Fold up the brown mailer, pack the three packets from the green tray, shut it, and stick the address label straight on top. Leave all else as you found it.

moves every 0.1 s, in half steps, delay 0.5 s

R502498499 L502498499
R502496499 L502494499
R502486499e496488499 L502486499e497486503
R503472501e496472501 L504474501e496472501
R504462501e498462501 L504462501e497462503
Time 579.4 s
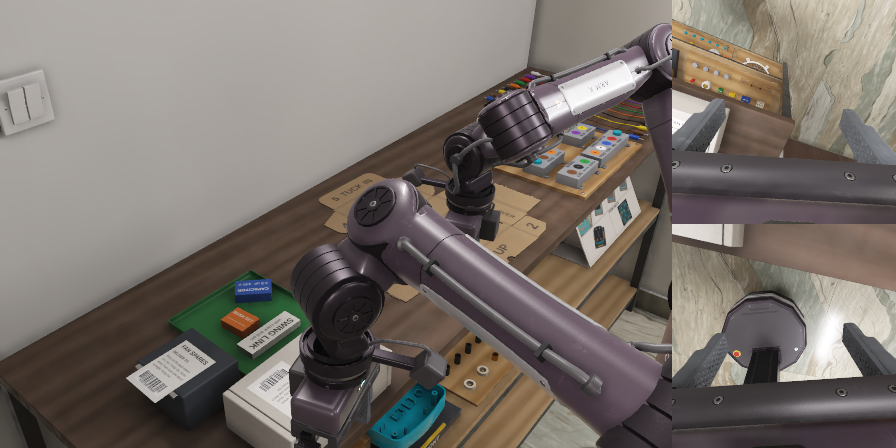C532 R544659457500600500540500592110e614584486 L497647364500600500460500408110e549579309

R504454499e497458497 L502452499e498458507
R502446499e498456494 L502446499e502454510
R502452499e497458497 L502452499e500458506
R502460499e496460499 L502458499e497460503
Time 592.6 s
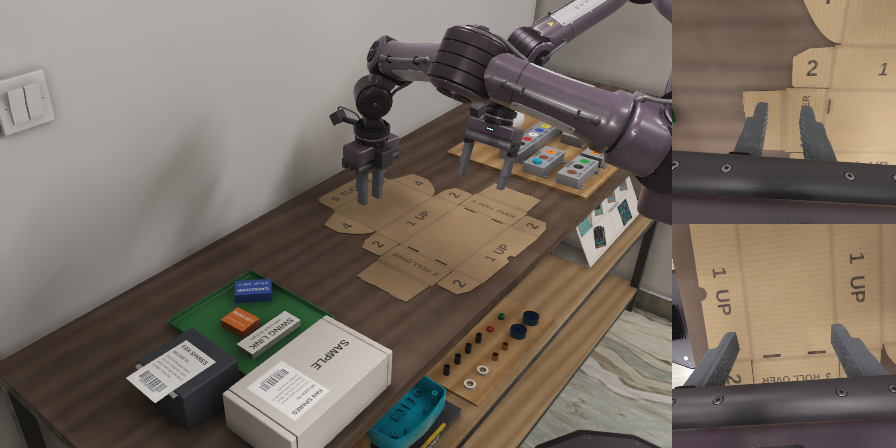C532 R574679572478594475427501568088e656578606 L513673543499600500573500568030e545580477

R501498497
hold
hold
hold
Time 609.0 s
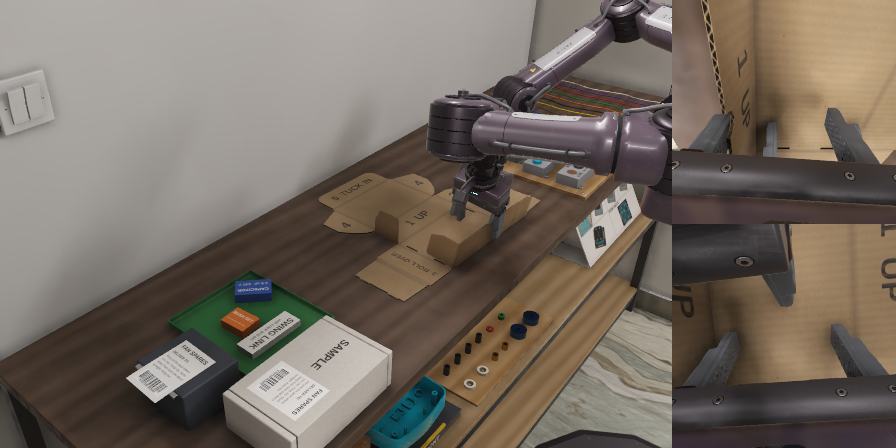C532 R572706574476594474427500568088e650599607 L573702560510598519427494568080e544607482

hold
hold
R511494500503498497460 L497520499
R520462508506498494460
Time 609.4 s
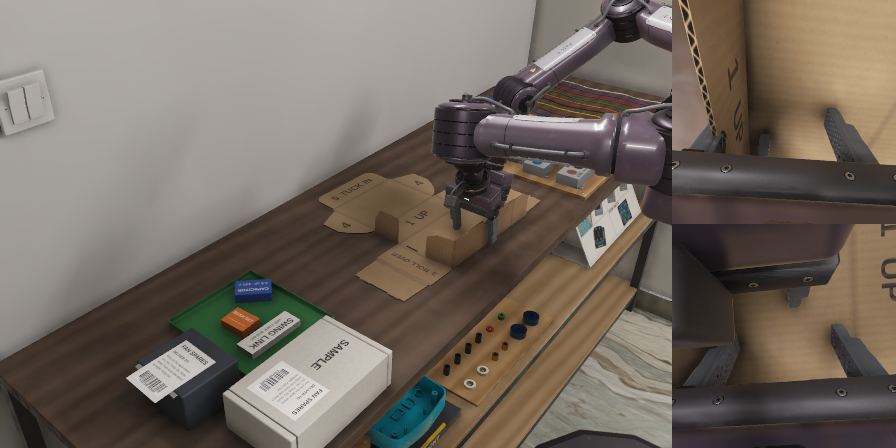C532 R572706574476594475427500568088e650599607 L572706561515598515426502567079e545610485

R531420527513500489460e520434501
R557402539521500482500
R585418523519500482460
R604448494512500487460
R608482474505500492460e562480512
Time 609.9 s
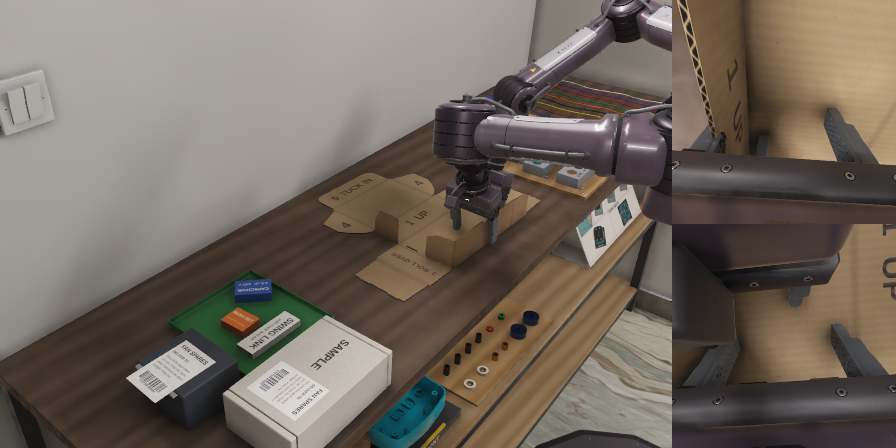C532 R574705574478594475427501568088e650598607 L572706561515598515426501567079e545610485

R597512463503500497460e551500511
R556542473501500497460e522528513
R516560492499500498464e495548510
R498544501e492536507
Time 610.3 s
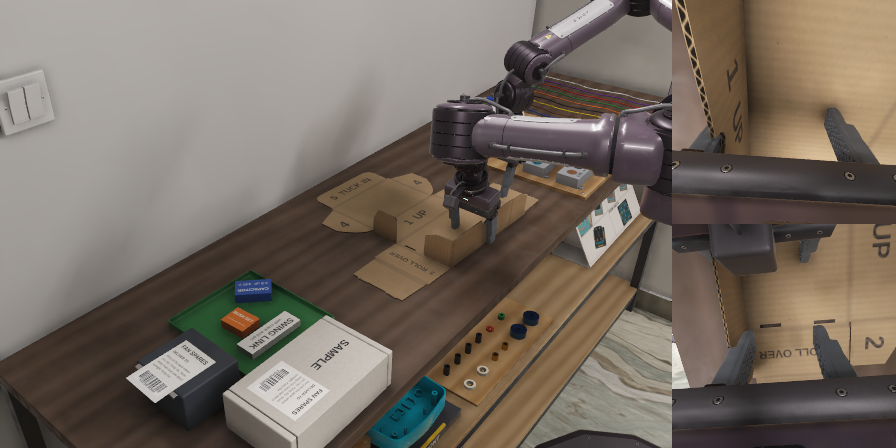C532 R585688579487598487427499568048e658584608 L571706562514598515426500567079e545610485

hold
hold
hold
hold
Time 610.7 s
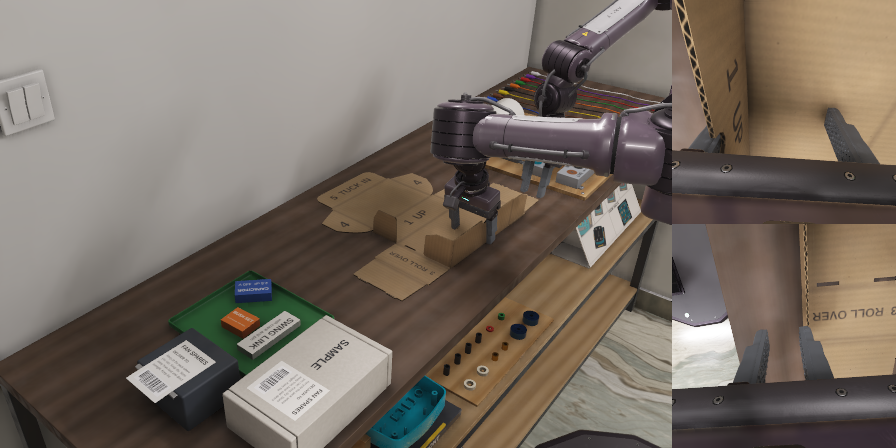C532 R605689574490599490427499568021e668584611 L571706562514598516426500567080e545610485

hold
hold
hold
R497502499
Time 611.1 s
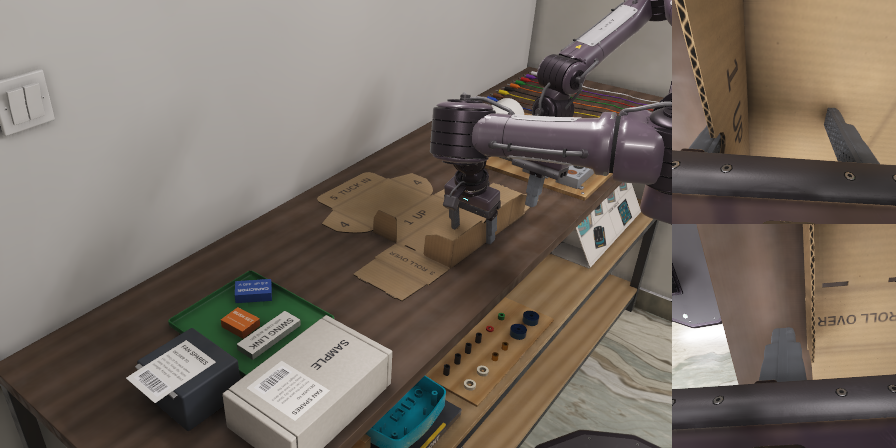C532 R605695574490599490427500568000e667589612 L571706562514598515426500567079e545610485

R496502499
hold
R500500500
hold
R499500503
R486500515
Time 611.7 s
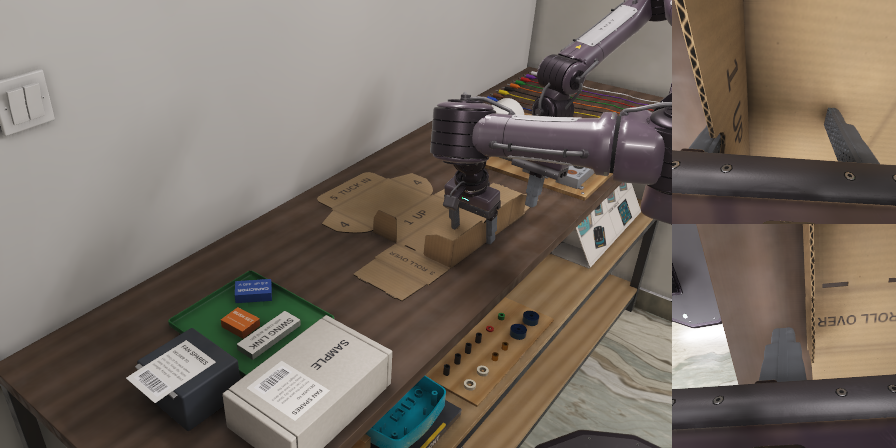C532 R604695574491599490427500568000e667589612 L571706562514598515426500567079e545610485

R473500527
R468500529498500501500
R467500527495500504500
R459500521493502509500
R447500513490502512500
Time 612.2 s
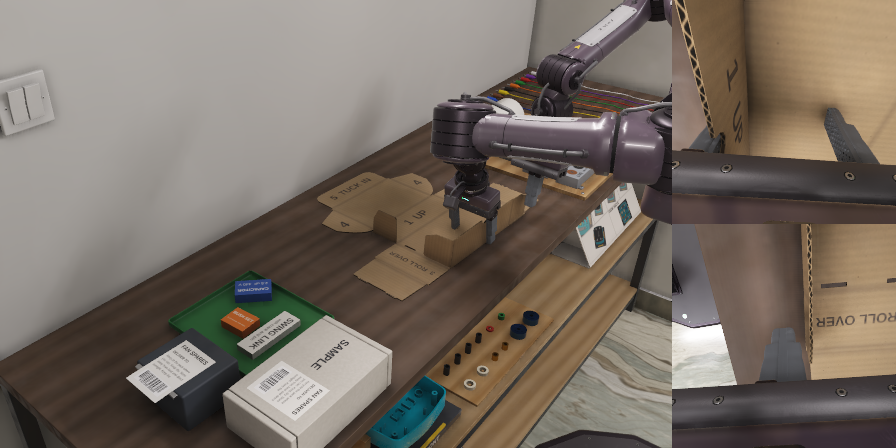C532 R604695575491599490427500568000e667589612 L571706562514598515426500567079e545610485

R447500494488500513500
R452500479488500513500e487510498
R464500470490500512500
R476500462489500510500
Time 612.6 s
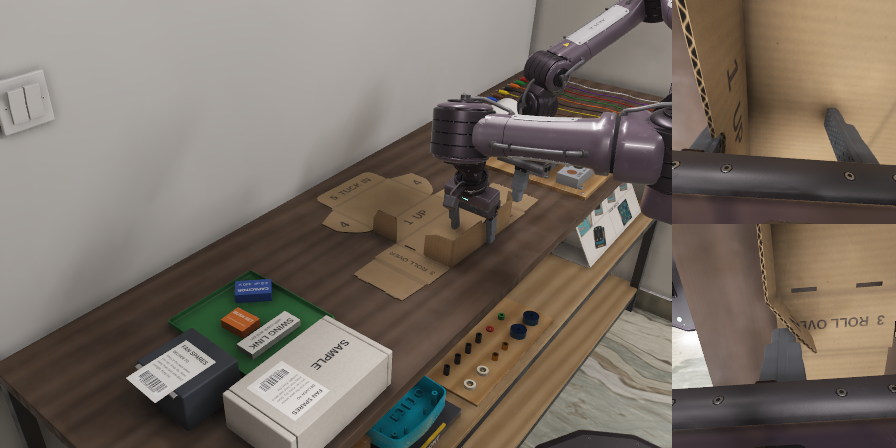C532 R597695580489599487427500568000e665590612 L571706562514598516426500567079e545610485

R486500460491500510500
R495498462494500506500
R504500464
R510500469
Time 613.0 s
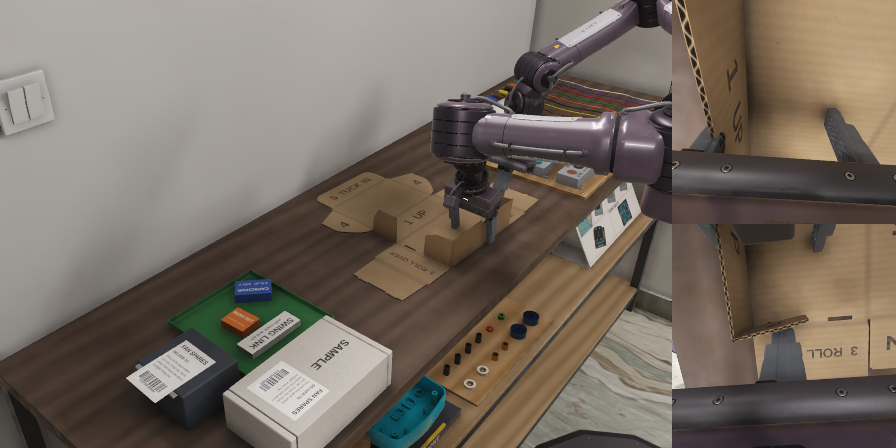C532 R586695579480595478427500568000e663592612 L571706562514598515426500567079e545609485

R508500482
hold
hold
R496474518
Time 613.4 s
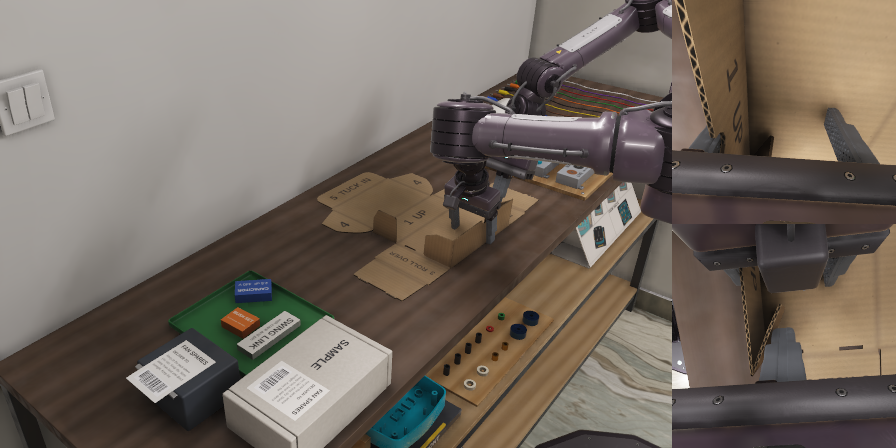C532 R583695570474593473427500568000e663595612 L571706562514598515426500567079e545609485

R493450545500494500500e515468499
R495450563506470500500
R502468565515444499500
R503486561519432500500
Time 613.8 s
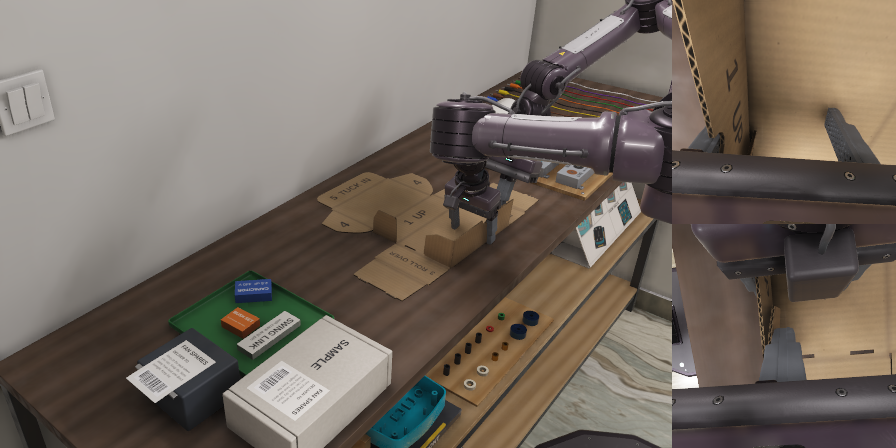C532 R585695568474593473427499569000e664595612 L571706562514598515426500567080e545609485

R503498554520426501500
R504504552520424501500e463486486
R503506554522424501500e464498488
R499512558522424501500e464508489
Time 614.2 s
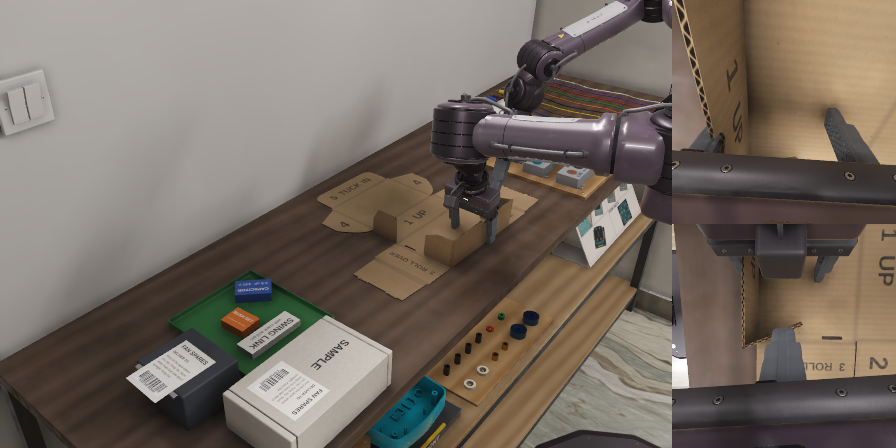C532 R584686578478594473417497556000e666590612 L571706562514598516426500567079e545610485

R492520560520424501500e459512487
R478540569520424501500e448532485
R466558578522426501500e438548480
R464568570518436502500e444558480
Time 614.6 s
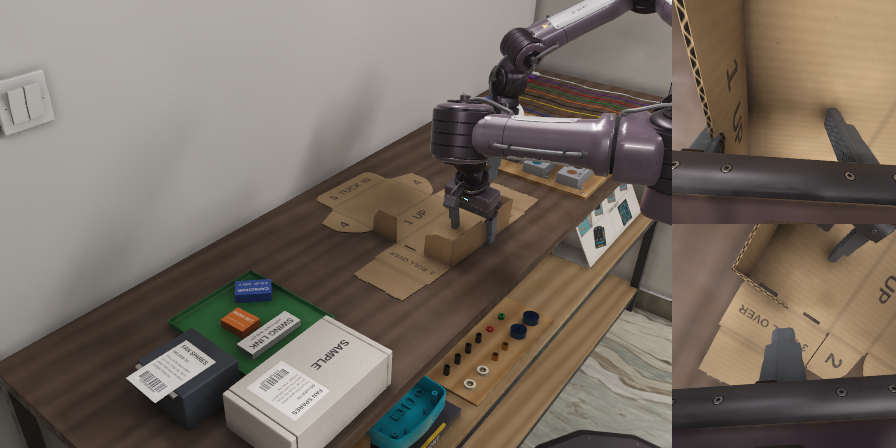C532 R584686590491597479400492501000e659584609 L571706562514598516426500567079e545610485

R468566554513450502500e452560479
R483556529509472501500e470552487
R495542508
R500522500
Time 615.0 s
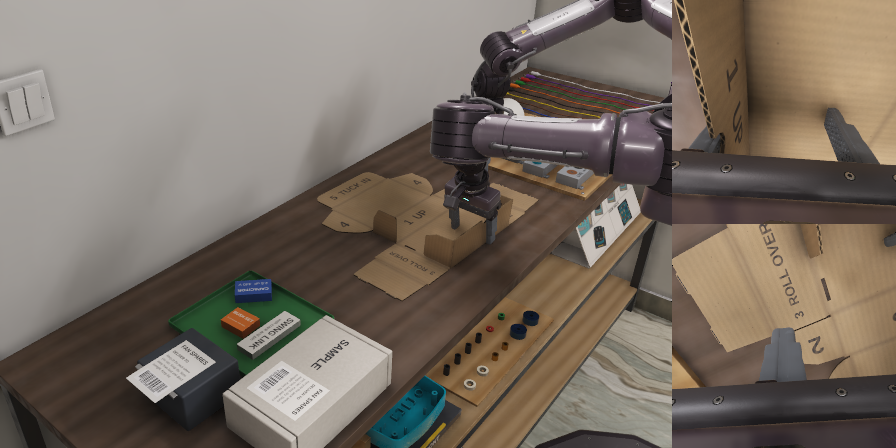C532 R581692605499600491417495445000e650588606 L571706562514598516426500567079e545610485

R500506500
hold
hold
R494502494
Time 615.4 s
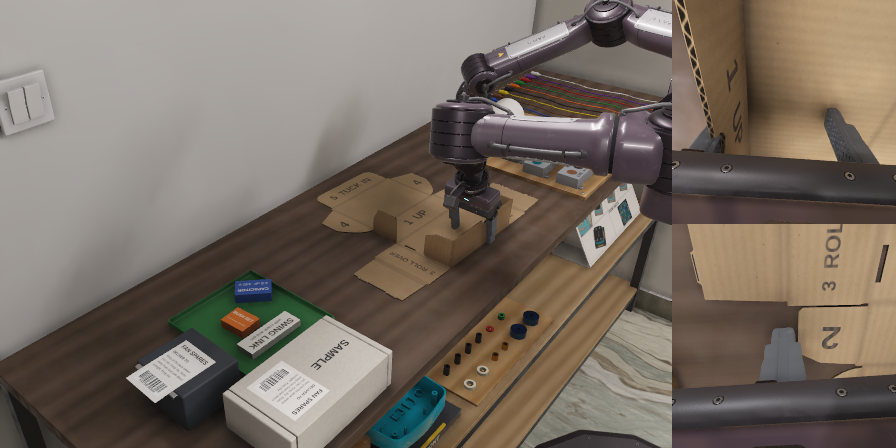C532 R576706615501600500437500422000e640599602 L571706562514598516426500567079e545610485

R490500489
R490500489
R496500495501500504500
R496500495509500514500
R496498495517498524500
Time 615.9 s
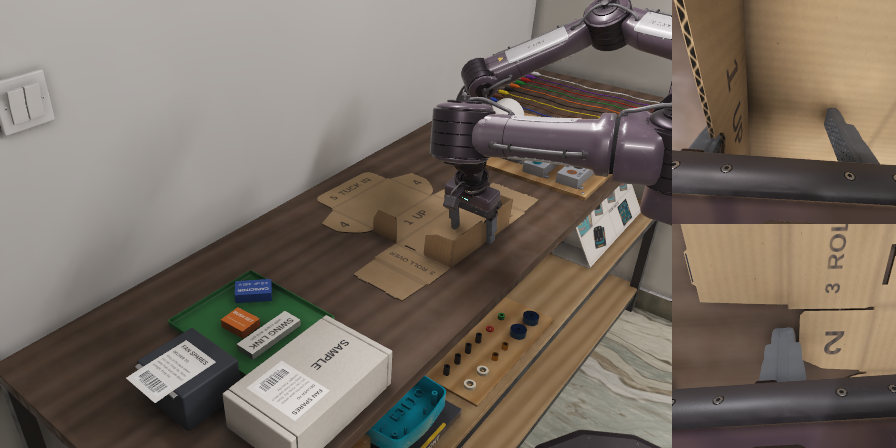C532 R576707615500600500437500422000e640601602 L571706562514598516426500567079e545610485

R496498495520498527500
R496498495518502527500
R495496493506508523500
R495496491491514516500
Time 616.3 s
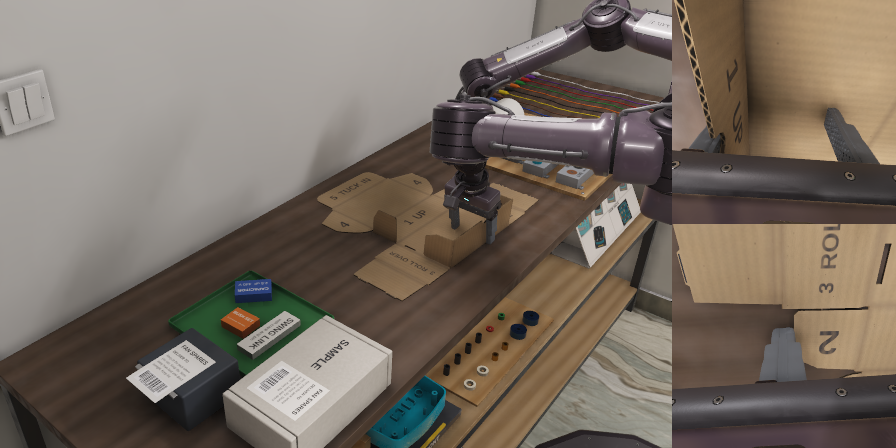C532 R575707614499600501437500422000e640601602 L571706562514598516426500567079e545610485

R497494491483516517500
R497492492480516520500
R497486491485510516500
R494480489490502508500
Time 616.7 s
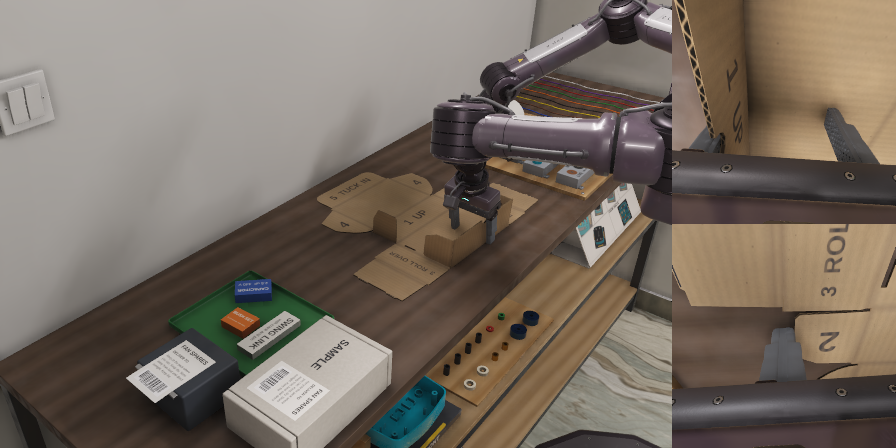C532 R575707614481597516437500423000e651600608 L571706562514598516426500567079e545610485

R488472485485496505500
R482468479476492504500
R475470473471488502500
R466472465473484497500
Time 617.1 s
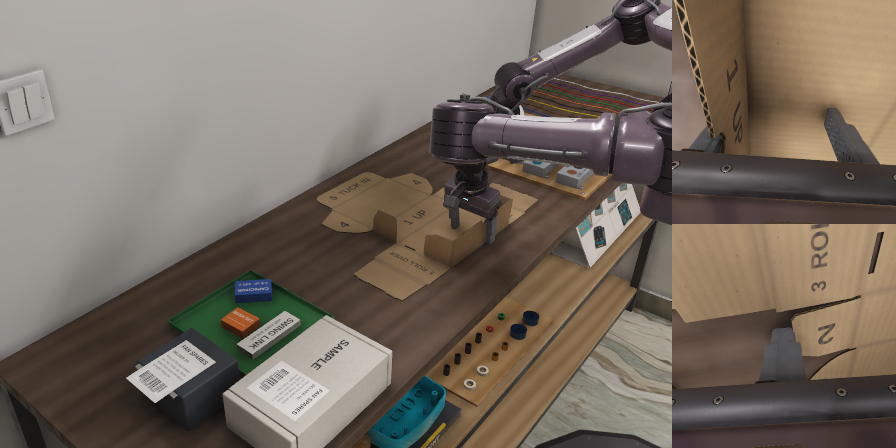C532 R575706614470595510429485431000e660601611 L571706562514598516426500567079e545610485

R459478457482486492500
R457482456492490488500
R458494454500496489500
R460506455507500491500
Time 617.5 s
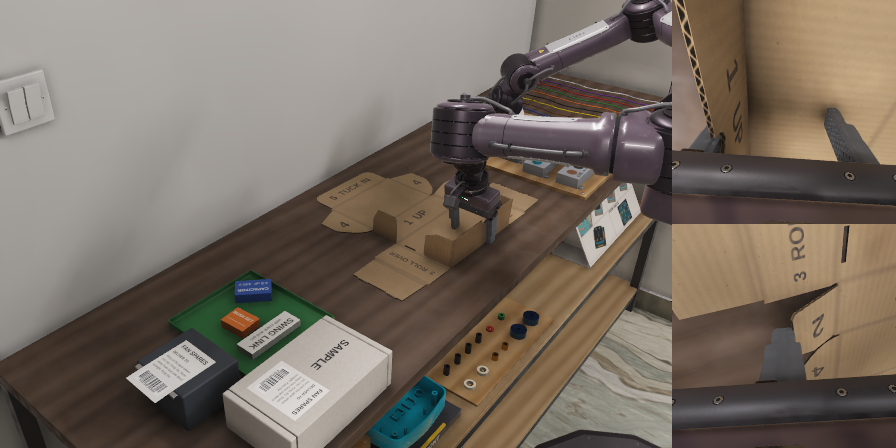C532 R573700612466594498430473433000e664601612 L571706562514598515426500567079e545610485

R464522460511500490500
R469532467512500487500e428510458
R479536478512500487500e435508460
R486532486513500489500
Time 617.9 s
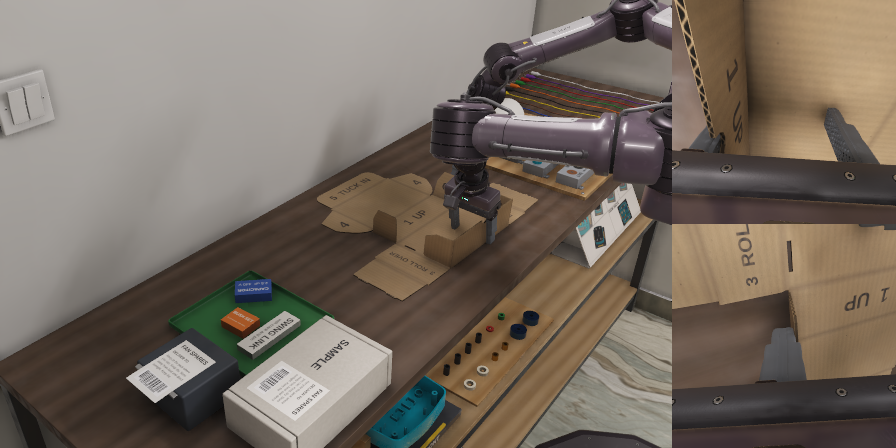C532 R565695604472594482436468431000e653599609 L571706562514598516426500567079e545610485

R494524494508500493500
R497516497505500496500
R502508499
hold
